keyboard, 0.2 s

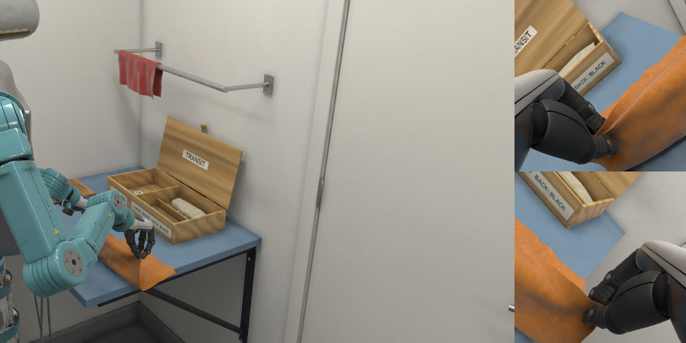R -253 775 1322, 6 100 7, 63 -9 77, 0, tips 15 40 125, 22 49 125, 3 47 125. L -404 792 1448, 9 99 8, -71 12 -70, 0, tips 14 -39 125, 20 -50 125, 5 -48 126. Base. Camera 1675, 3 36 93, 100 -9 0

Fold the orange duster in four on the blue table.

R> d5 f3 w6 k2 j1 L> d3 f3 w4 k2 j2
